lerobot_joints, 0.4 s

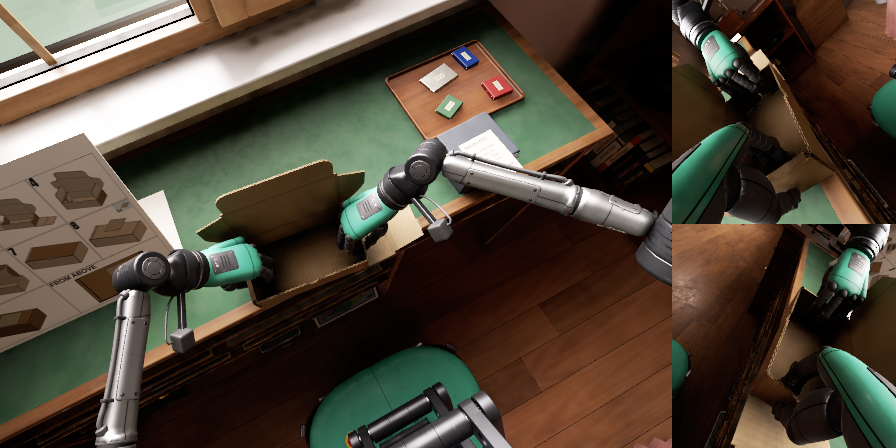R joints 42 35 -59 83 84 -60 -51, 438 -75 807, -11 2 -99, 16 99 1, 0, tips 17 45 121, 21 57 122, 8 56 119, -9 28 83, -27 57 110. L joints 35 30 -39 74 79 -75 -78, 473 138 808, 3 -2 -100, 6 100 -2, 13, tips 16 -32 124, 23 -60 124, 6 -61 124, -10 -42 57, -21 -39 57. Torso joints 326. Base. Camera 256 43 1476, 34 -12 -93, -45 -89 -5
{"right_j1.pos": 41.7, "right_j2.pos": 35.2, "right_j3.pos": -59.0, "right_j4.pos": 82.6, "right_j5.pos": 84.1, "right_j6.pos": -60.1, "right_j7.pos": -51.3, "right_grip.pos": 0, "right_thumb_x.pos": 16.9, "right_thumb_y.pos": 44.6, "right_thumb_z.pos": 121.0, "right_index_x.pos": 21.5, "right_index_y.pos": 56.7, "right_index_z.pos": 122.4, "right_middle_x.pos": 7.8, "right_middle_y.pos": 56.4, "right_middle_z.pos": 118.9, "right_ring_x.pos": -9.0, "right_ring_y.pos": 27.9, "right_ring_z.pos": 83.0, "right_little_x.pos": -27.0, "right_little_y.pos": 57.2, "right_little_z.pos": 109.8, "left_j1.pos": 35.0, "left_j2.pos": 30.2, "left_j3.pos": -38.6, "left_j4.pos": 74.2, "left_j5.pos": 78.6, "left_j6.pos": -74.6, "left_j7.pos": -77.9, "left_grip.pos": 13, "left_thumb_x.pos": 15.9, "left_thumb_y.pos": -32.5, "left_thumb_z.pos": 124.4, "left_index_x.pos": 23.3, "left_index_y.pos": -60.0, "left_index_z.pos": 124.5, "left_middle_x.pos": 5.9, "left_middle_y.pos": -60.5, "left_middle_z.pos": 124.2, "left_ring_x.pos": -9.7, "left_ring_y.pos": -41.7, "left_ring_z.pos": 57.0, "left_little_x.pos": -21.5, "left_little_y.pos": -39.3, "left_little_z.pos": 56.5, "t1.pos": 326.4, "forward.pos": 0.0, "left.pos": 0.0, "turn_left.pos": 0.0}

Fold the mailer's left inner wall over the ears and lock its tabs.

{"right_j1.pos": 41.9, "right_j2.pos": 33.7, "right_j3.pos": -59.4, "right_j4.pos": 79.5, "right_j5.pos": 85.0, "right_j6.pos": -61.4, "right_j7.pos": -52.2, "right_grip.pos": 0, "right_thumb_x.pos": 21.7, "right_thumb_y.pos": 75.8, "right_thumb_z.pos": 101.3, "right_index_x.pos": 20.2, "right_index_y.pos": 41.7, "right_index_z.pos": 115.3, "right_middle_x.pos": 5.0, "right_middle_y.pos": 42.1, "right_middle_z.pos": 110.9, "right_ring_x.pos": -9.8, "right_ring_y.pos": 34.4, "right_ring_z.pos": 92.5, "right_little_x.pos": -26.2, "right_little_y.pos": 53.0, "right_little_z.pos": 108.1, "left_j1.pos": 35.6, "left_j2.pos": 28.9, "left_j3.pos": -39.1, "left_j4.pos": 70.6, "left_j5.pos": 78.7, "left_j6.pos": -75.0, "left_j7.pos": -79.0, "left_grip.pos": 0, "left_thumb_x.pos": 15.9, "left_thumb_y.pos": -44.4, "left_thumb_z.pos": 120.4, "left_index_x.pos": 22.3, "left_index_y.pos": -57.0, "left_index_z.pos": 123.5, "left_middle_x.pos": 6.0, "left_middle_y.pos": -58.0, "left_middle_z.pos": 123.0, "left_ring_x.pos": -10.0, "left_ring_y.pos": -42.5, "left_ring_z.pos": 55.8, "left_little_x.pos": -20.5, "left_little_y.pos": -40.8, "left_little_z.pos": 53.3, "t1.pos": 325.3, "forward.pos": -0.1, "left.pos": -0.1, "turn_left.pos": 0.0}
